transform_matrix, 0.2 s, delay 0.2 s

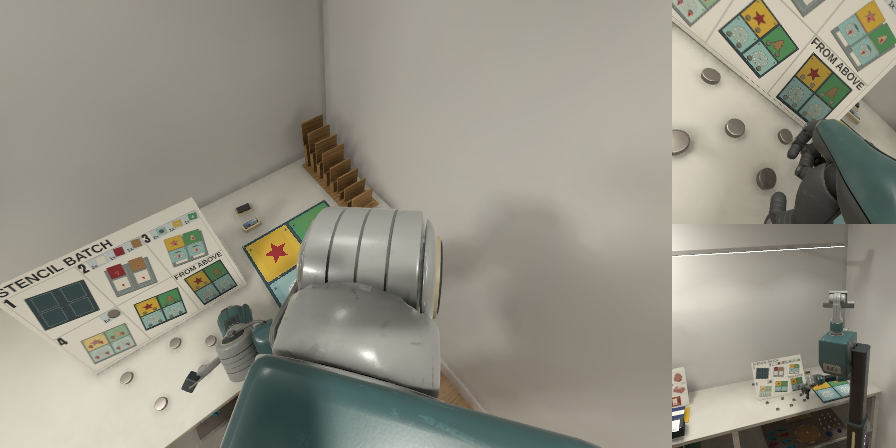R 346 -161 37, 0 -1 -100, 77 -64 0, 26, tips 16 19 107, 16 75 108, 6 44 74, -10 40 66, -22 39 60. Base. Head -77 57. Camera 67 -72 786, 13 -53 -84, -97 -23 0
matrix: 0.641 0.767 -0.003 0.346 0.767 -0.641 -0.009 -0.161 -0.009 0.004 -1.000 0.037; gripper: 0.026; thumb: 0.016 0.019 0.107; index: 0.016 0.075 0.108; middle: 0.006 0.044 0.074; ring: -0.010 0.040 0.066; little: -0.022 0.039 0.060
base: 0.000 0.000 0.000
head: -1.337 0.989

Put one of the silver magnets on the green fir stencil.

matrix: 0.641 0.767 -0.003 0.348 0.767 -0.641 -0.010 -0.165 -0.010 0.004 -1.000 0.006; thumb: 0.016 0.018 0.106; little: -0.021 0.039 0.060
